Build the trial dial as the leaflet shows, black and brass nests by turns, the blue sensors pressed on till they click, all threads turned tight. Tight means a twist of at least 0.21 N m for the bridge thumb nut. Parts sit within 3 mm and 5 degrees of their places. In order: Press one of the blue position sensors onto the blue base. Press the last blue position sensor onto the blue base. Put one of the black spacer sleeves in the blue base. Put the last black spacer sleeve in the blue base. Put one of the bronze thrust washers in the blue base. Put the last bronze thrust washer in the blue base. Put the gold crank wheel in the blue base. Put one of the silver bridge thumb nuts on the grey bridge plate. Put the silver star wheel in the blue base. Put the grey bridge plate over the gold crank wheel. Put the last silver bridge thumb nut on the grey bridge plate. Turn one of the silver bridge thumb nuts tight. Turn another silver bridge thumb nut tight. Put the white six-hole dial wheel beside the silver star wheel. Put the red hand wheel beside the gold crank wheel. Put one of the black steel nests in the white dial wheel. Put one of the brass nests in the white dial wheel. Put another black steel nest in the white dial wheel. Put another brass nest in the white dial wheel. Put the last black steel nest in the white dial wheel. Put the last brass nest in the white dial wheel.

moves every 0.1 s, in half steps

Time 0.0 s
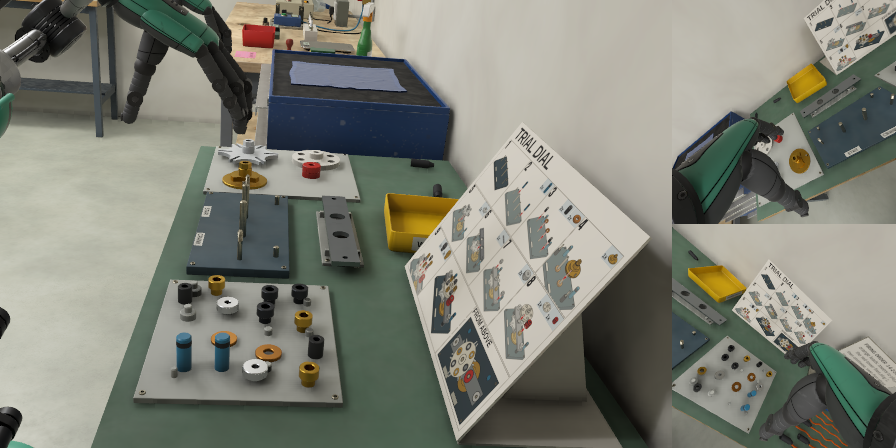C524 R463550428500600499599500512096t515488623i521606624m504606625r487607622l472604602e395553373 L440559561500600500401500488096t515512623i521394624m504394625r487393622l472396602e362559603

hold
hold
Li501500500r500511501l500502501
Li502500500m501500500r500542494l502524507
Li502500500m502500500r502563467l506554496
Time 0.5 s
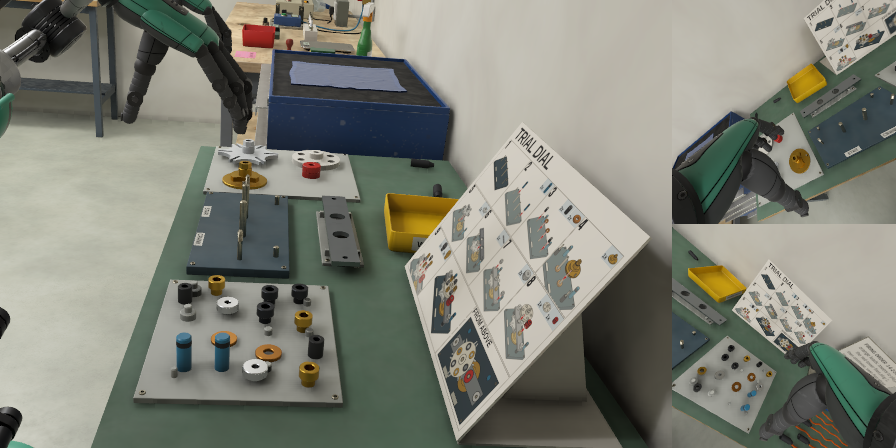C524 R463550428500600499599500512096t515488623i521606624m504606625r487607622l472604602e395553373 L440559561500600500401500488096t515512623i523395624m505394625r487425619l473413608e362559603

Lr503549448l507560468
Lr502521458l505536455
Ll501510466
hold
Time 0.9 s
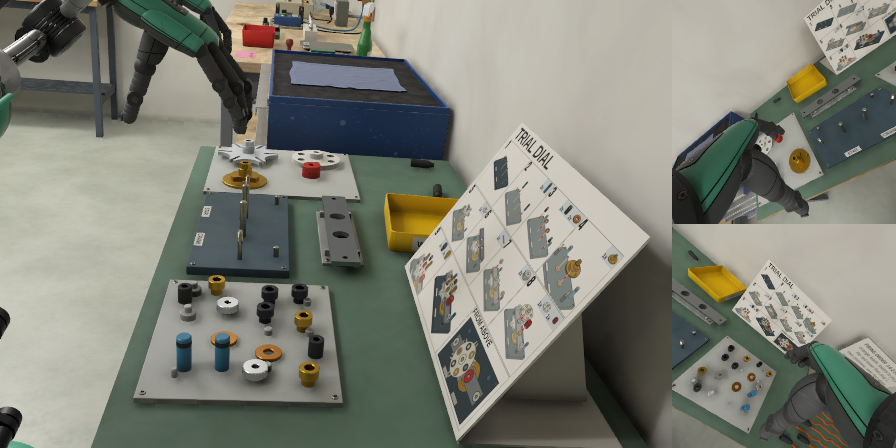C524 R463550428500600499599500512096t515488623i521606624m504606625r487607622l472604602e395553373 L440559561500600500401500488096t515512623i523394624m506394625r490461570l478462564e362559603

Lr500500498l500498495
Lr500500498l500499497
Ri501500500r500489501l500498501 Lr500500498l501500498
Ri502500500m501500500r500458494l502476507 Lr500500498
Rm502500500r502437467l506446496
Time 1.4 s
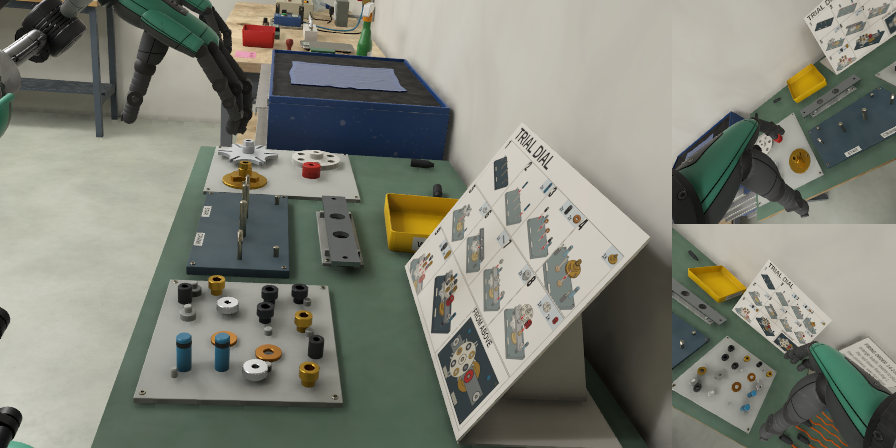C524 R463550428500600499599500512096t515488623i522605624m504606625r487588622l472597606e395553373 L440559561500600500401500488096t515512623i523394624m506394625r490461568l479461560e362559603

Rm502500500r503451448l507440468
Ri501500500r502479458l505464455 Lr500499499
Rl501490466
Rl500501485
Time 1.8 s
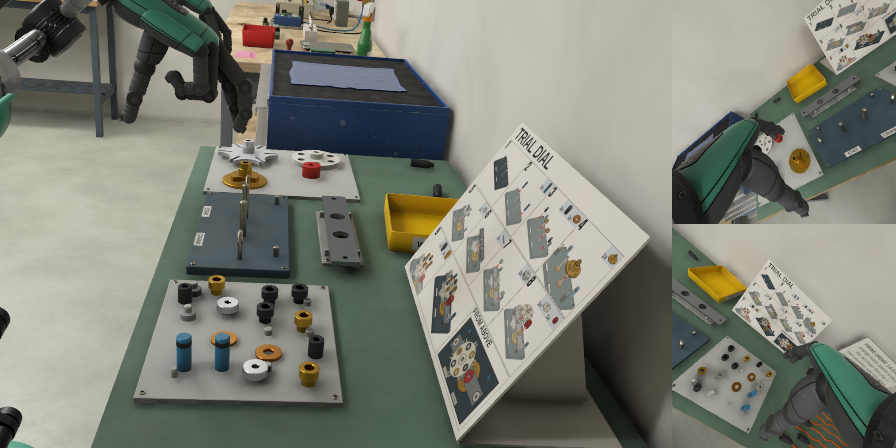C524 R463550428500600499599500512096t515488623i524605624m506606625r490539571l479538566e395553373 L440559561500600500401500488096t515512623i523394624m506394625r490460567l479461560e362559603

Rr500500498
Rr500500498l500501497 B502505499
Rr500500498 B508516496
Rr500500498 B516530493
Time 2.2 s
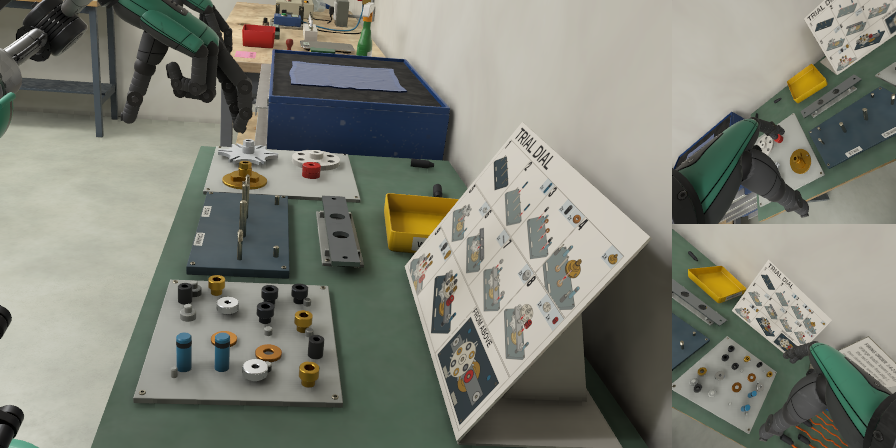C524 R464550429501600500599499512096t515488623i524605624m506606625r490539568l478539560e396553376 L441558562500600500401500488096t515512623i523394624m506394625r490460567l479461560e364559606

B521539491
Rr500501499l501500500 B521541490
Rr500501499 B517533492
B510518496
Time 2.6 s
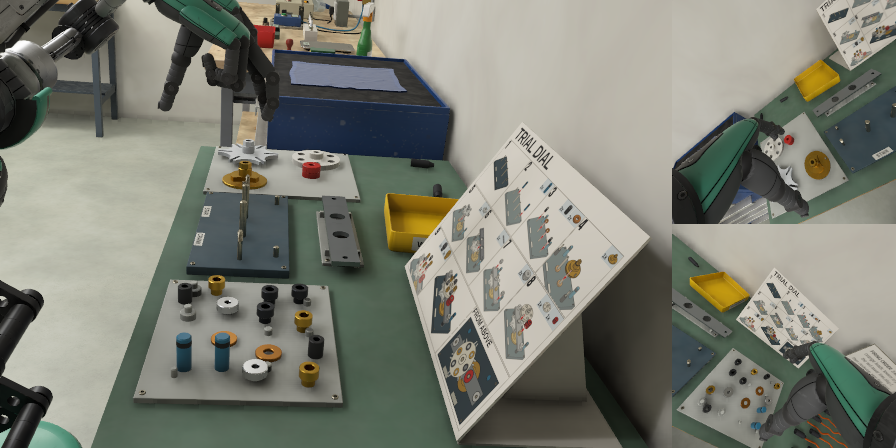C524 R470550445500600499600500509096t515488623i524605624m506606625r490540567l479539560e399553391 L451560579499600499400499491096t515512623i523394624m506394625r490460567l479461560e374559622

R493498485
hold
hold
hold
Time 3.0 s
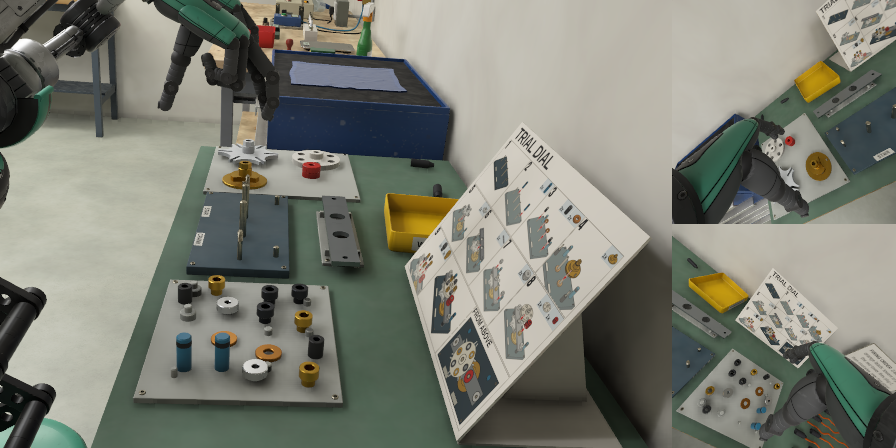C524 R470550443500600500600500509096t515488623i524605624m506606625r490540567l479539560e400553392 L451558577500600500400500491096t515512623i523394624m506394625r490460567l479461560e375559623

hold
hold
hold
hold
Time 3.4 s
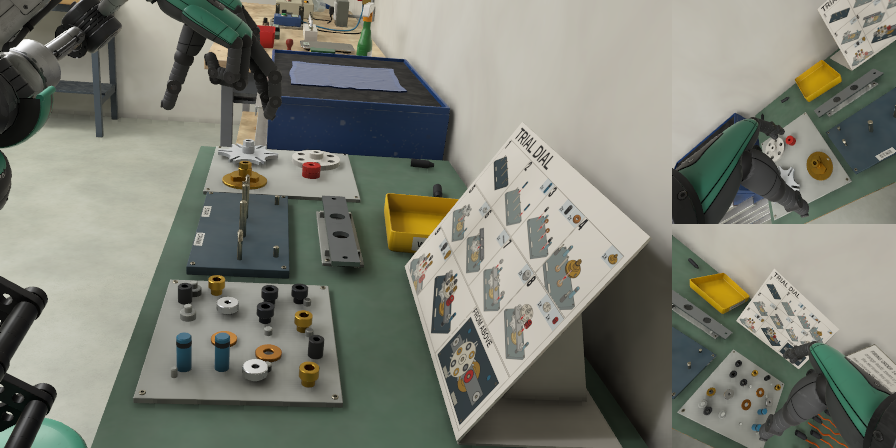C524 R470550445500600499600500509096t515488623i524605624m506606625r490540567l479539560e400553392 L452559579499600500400499491096t515512623i523394624m506394625r490460567l479461560e375559623

hold
hold
hold
R501500504503500500500
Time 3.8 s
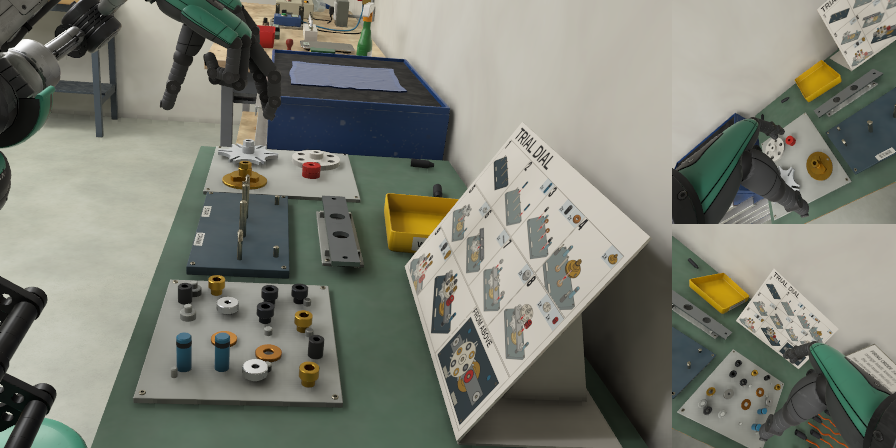C524 R470550444500600499600500509096t515488623i524605624m506606625r490540567l479539560e400553392 L451559579500600500400499491096t515512623i523394624m506394625r490460567l479461560e375559623

R500502510510502500500
R503502516518504501500
R503502523524506501500
R504502530530506502500
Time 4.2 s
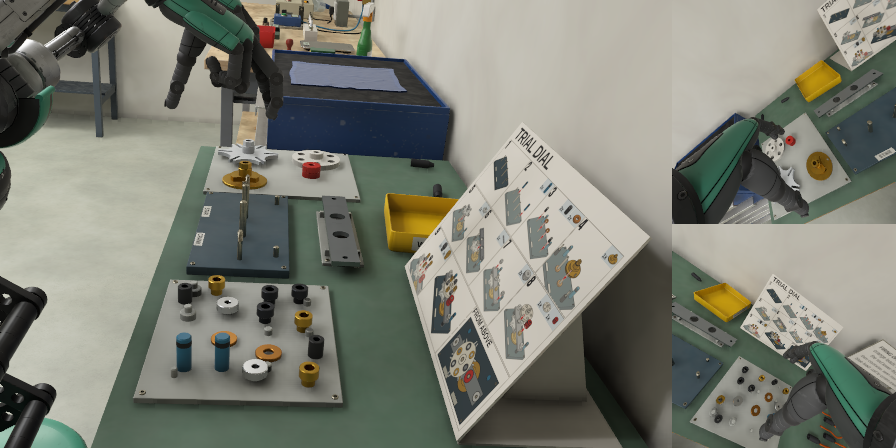C524 R471551447500600509600499507096t515488623i524605624m506606625r490540567l479539560e400554391 L451559578500600500400500491096t515512623i523394624m506394625r490460567l479461560e375559623

R505502537537508504500
R503498542543510506500
R502494544552512510500
R502490547557516513500
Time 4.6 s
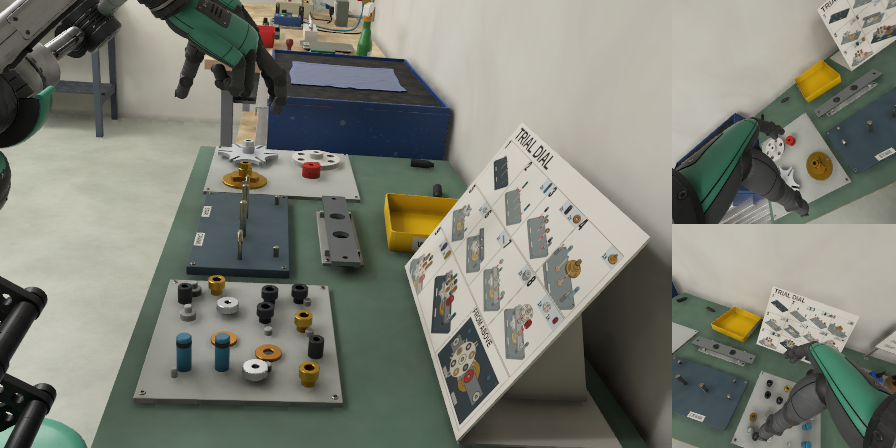C524 R472550458498591541600502499096t515488623i524605624m506606625r490540567l479539560e400558390 L451559579500600500400500491096t515512623i523394624m506394625r490460567l479461560e375559623

R501482548564518518500
R499474547570518523500
R498466542577520528500
R499458537582520534500
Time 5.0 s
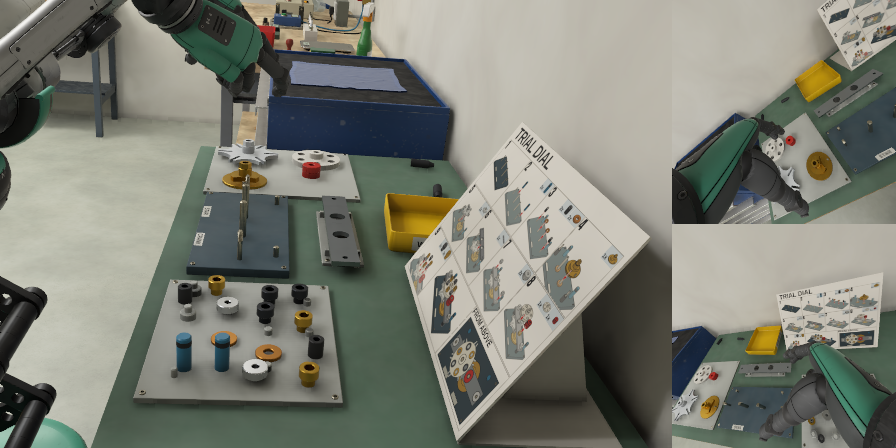C524 R472544470494559581597521491096t515488623i524605624m506606625r490540567l479539560e400563387 L451559579500600500400500491096t515512623i523394624m506394625r490460567l479461560e375559623

R500450526585520542500
R503442516589520549500
R505436503592518557500
R509434492596516561500
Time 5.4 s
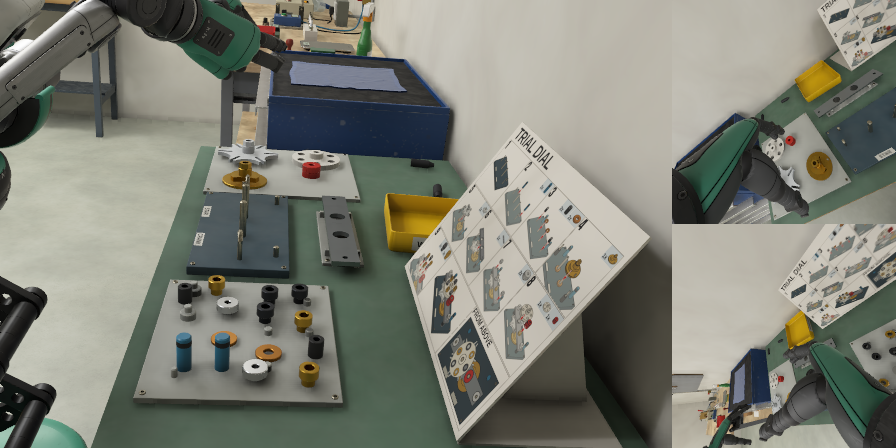C524 R472531475497504600586551500096t515488623i524605624m506606625r490540567l479539560e397569384 L451559578500600500400500491096t515512623i523394624m506394625r490460567l479461560e375559623

R513434484601512567500
R518436481606504574500
R523442484610496578500
R530456489610492581500
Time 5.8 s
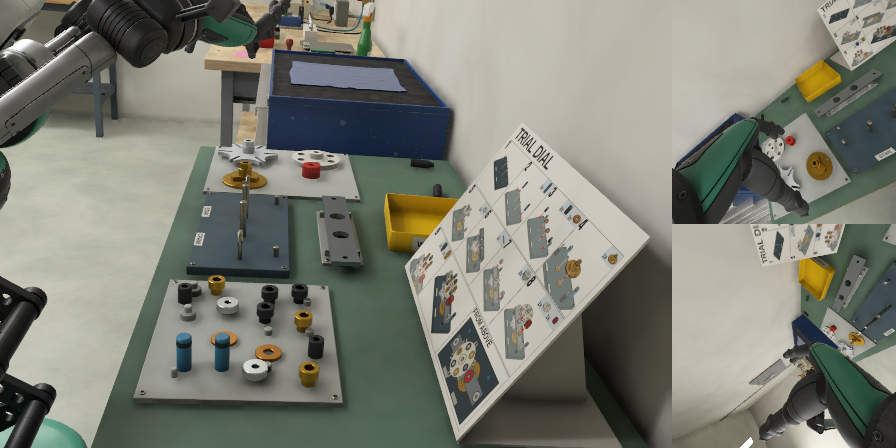C524 R477513470524431569548570553096t515488623i524605624m506606625r490540567l479539560e395573382 L451559578500600500400500491096t515512623i523394624m506394625r490460567l479461560e375559623

R536474494608488582500
R543496496605484582500
R551522492605484585500
R555548489605486588500
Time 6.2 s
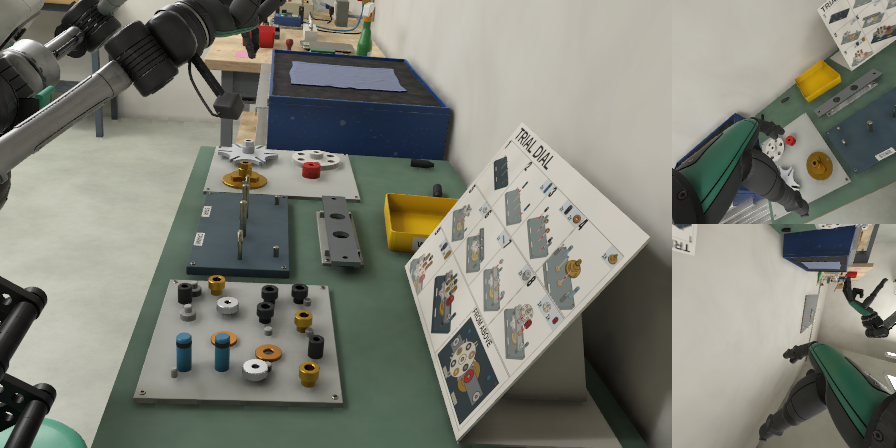C524 R488511466567427512508524597096t515488623i524605624m506606625r490540567l479539560e399576384 L451559579500600500400500491096t515512623i523394624m506394625r490460567l479461560e375559623

R555570482603490589500e519516510
R553582470606494592500e509506505
R543576452606500589500e501494502
R531556436600504582500e492486496
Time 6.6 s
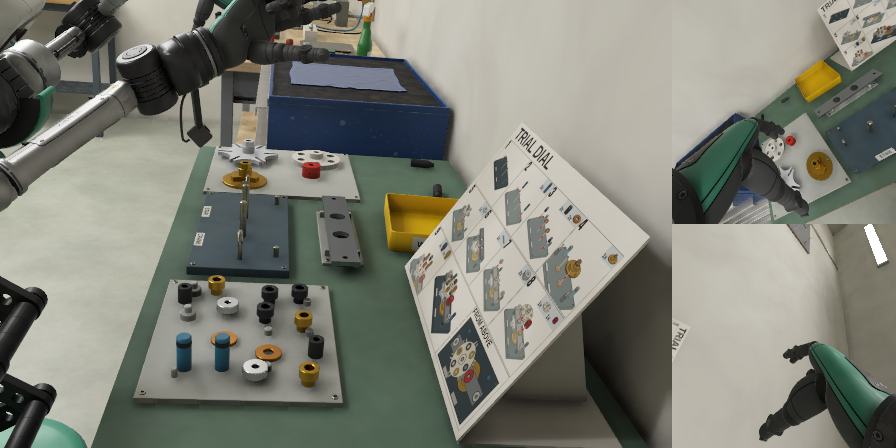C524 R501530458598489481512451586096t515488623i524605624m506606625r490540567l479539560e401578385 L452559579500600500400500491096t515512623i523394624m506394625r490460567l479461560e375559623

R516532425592508569500e482478491
R505514421586510559500e478474489
R495510427584510553500e473478486
R487514433580512551500e476480486
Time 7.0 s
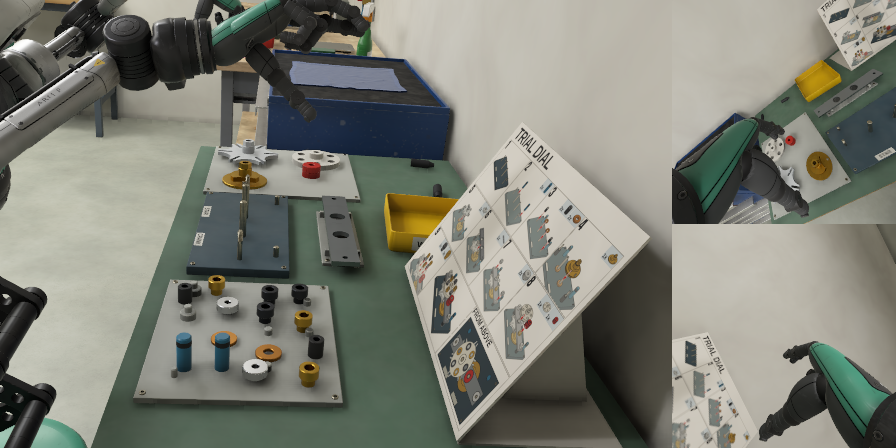C524 R503537444591540485542422546096t515488623i524605624m506606625r490540567l479539560e396574383 L451559578500600500400499491096t515512623i523394624m506394625r490460567l479461560e375559623

R481524438571516553500e478486489
R477552444559522557500e485494491
R474576452543524560500e491498495
R471590461524522558500e497500497
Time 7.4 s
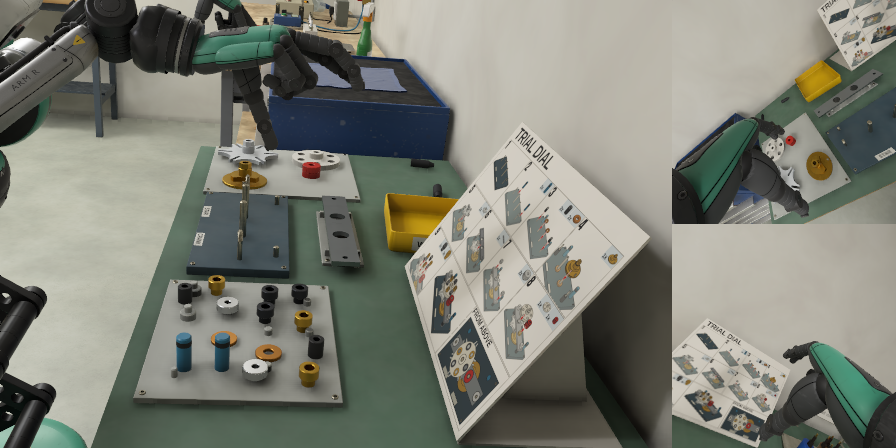C524 R497549430562578505578438496096t515488623i524605624m506606625r490540567l479539560e392572381 L451559578500600500400500491096t515512623i523394624m506394625r490460567l479461560e374558623

R469590468508520555500
R466582474502516550500
R462572479498512545500
R461562480497510541500
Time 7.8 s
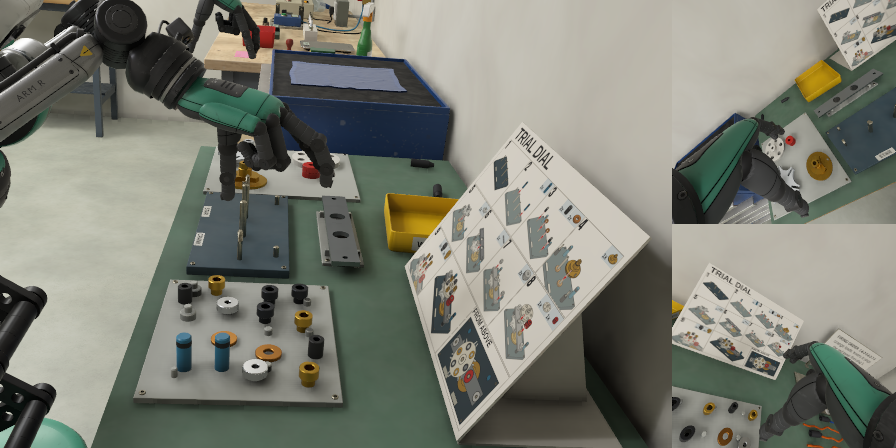C524 R488568425530595503594470483096t515488623i524605624m506606625r490540567l479539560e392573381 L452559579499600500400499491096t515512623i523394624m506394625r490460567l479461560e374558623

R462552485496508537500
R467542488497508531500
R471532490497506525500
R477524493498504520500
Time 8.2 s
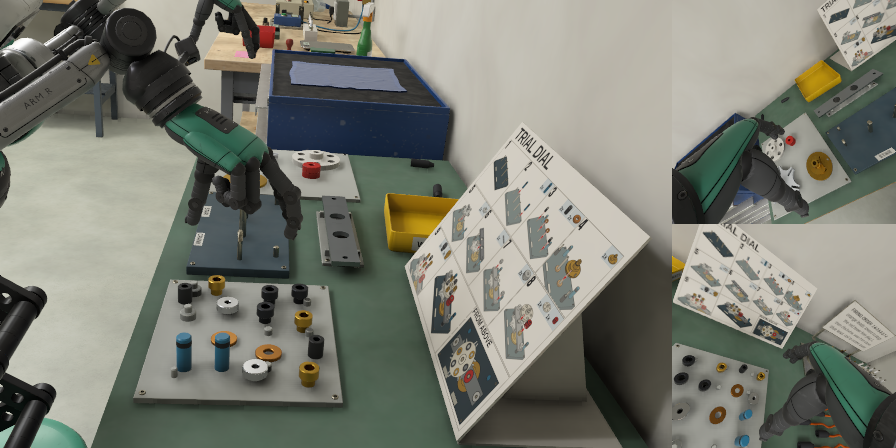C524 R480578422508600501597492478096t515488623i524605624m506606625r490540567l479539560e393573381 L451559578500600500400500491096t515512623i523394624m506394625r490460567l479461560e374558623

R482516494500502516500
R489508496499502511500
R494502499
hold
